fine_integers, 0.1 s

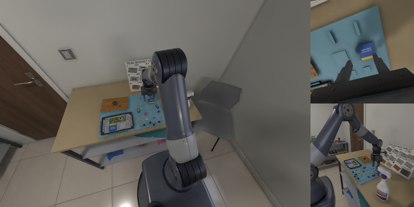R 562 42 54, 0 0 -100, -3 -100 0, 58. Base. Camera 15 135 676, 61 -16 -77, -25 -97 0
56240,4220,5428,-31372,498,42,5751,0,0,0

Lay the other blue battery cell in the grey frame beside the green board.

57075,2640,5135,-31371,638,61,5752,0,-12,-4
